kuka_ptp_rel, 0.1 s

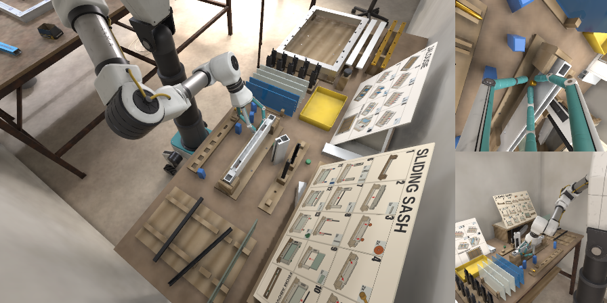R joints 61 32 -118 118 17 -77 114, 459 -51 856, 46 -2 -89, 89 -7 46, 19, tips 0 -15 199, 15 7 199, -15 7 199. Torso joints 528. Base. Camera 668 -545 1590, -31 40 -86, 86 51 -7

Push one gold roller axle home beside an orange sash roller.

PTP_REL {A1 0.59, A2 0.18, A3 0.57, A4 0.55, A5 3.03, A6 0.19, A7 -1.35}
GRIP(20.9)
SET_middle({middle_x -0.2, middle_y 1.0, middle_z -0.2})
